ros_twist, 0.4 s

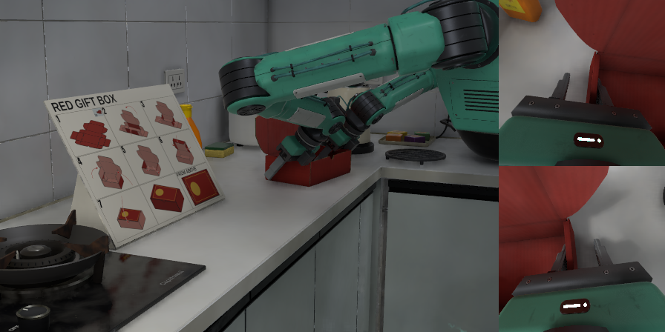R 609 -130 28, 67 -1 -74, 9 -99 9, 47. L 589 115 27, 65 11 -75, 6 -99 -10, 47. Base. Camera -484 1497 400, 63 -75 -20, -77 -64 0

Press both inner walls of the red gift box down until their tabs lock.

right_twist: {linear: {x: -0.002, y: 0.005, z: -0.026}, angular: {x: 0.00, y: 0.00, z: 0.00}}
right_gripper: {position: 0.044}
left_twist: {linear: {x: 0.000, y: -0.004, z: -0.027}, angular: {x: 0.00, y: -0.02, z: 0.01}}
left_gripper: {position: 0.044}
cmd_vel: {linear: {x: 0.000, y: 0.000}, angular: {z: 0.000}}
